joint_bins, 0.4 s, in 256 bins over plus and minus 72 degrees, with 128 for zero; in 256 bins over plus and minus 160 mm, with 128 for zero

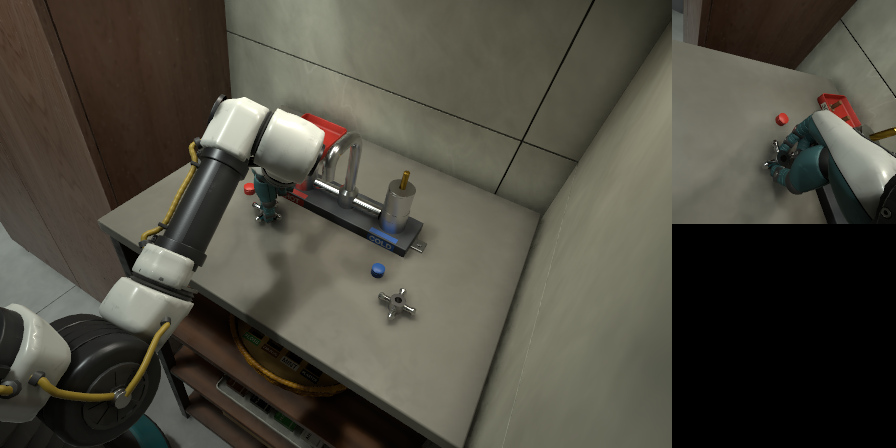R joints 20 20 102 43 -89 -31, 507 -261 18, 0 0 -100, 75 66 0, 8, tips 15 31 124, 15 64 125, 6 43 74, -10 40 65, -21 39 59. Torso joints 353. Base. Camera 73 -540 500, 68 23 -70, 43 -90 11

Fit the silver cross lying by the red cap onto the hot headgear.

129 129 129 129 127 129 0 128 135 126 129 122 126 128 128 125 128 128 126 129 128 125 128 128 128 128
